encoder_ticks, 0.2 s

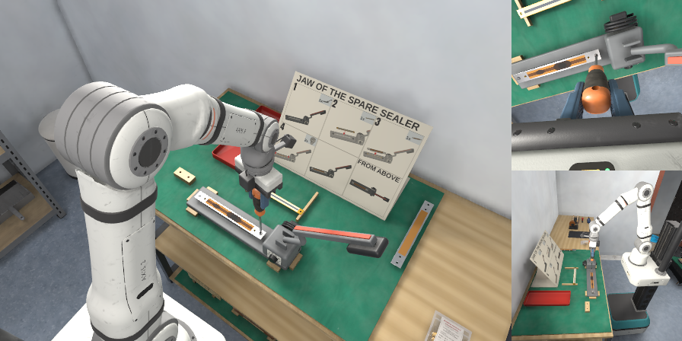R joints -2 12 124 0 46 -164, 456 10 219, -4 -1 -100, -25 -97 2, 31. Torso joints 532. Base. Camera 31 -288 978, 51 36 -78, 55 -84 -3
2029,2189,3460,2043,2566,188,31,532,0,0,2048

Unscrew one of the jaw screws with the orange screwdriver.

2028,2192,3462,2042,2563,158,22,532,0,0,2048
